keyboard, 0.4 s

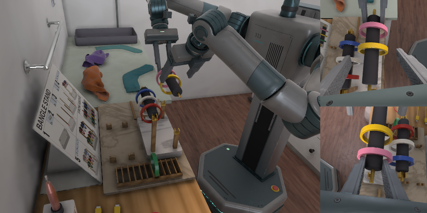R 37 408 866, 15 80 -58, -97 0 -24, 35. L 74 375 757, -23 82 53, 91 0 41, 98. Base. Camera 682, 2 56 83, 100 -4 0

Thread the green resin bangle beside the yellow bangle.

R> x35 L> d16 s32 i1 q16
